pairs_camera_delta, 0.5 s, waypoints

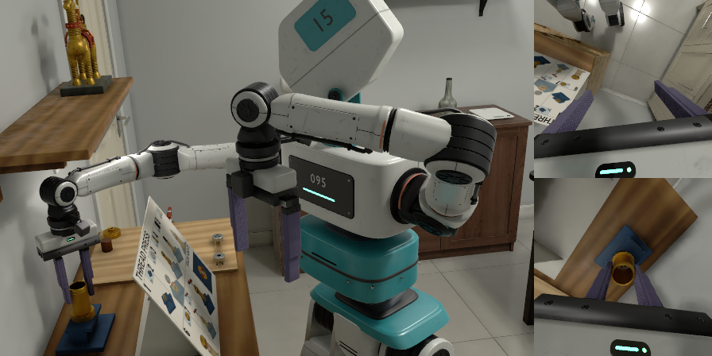R -442 271 1324, 6 93 35, -79 26 -55, 42. L -3 132 939, 6 93 35, 60 25 -76, 128. Base. Camera 810, -6 -94 -35

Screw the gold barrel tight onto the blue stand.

R: position x=+2 y=+0 z=+0 rotation rx=+0.8 ry=+15.0 rz=+5.7 grip=-10 | L: position x=+1 y=+0 z=+0 | base forward=+0 left=+0 turn_left=+0.0
